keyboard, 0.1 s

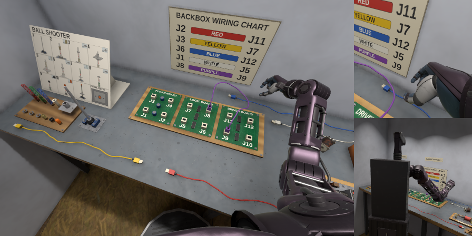R 359 476 492, -39 87 29, 30 -18 94, 17, tips 13 19 104, 13 60 105, 5 37 62, -9 34 56, -18 33 50. Base. Camera 1421, 0 81 59, 100 0 0

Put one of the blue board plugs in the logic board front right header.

> d4 f10 w4 k1 e2 j2 x1
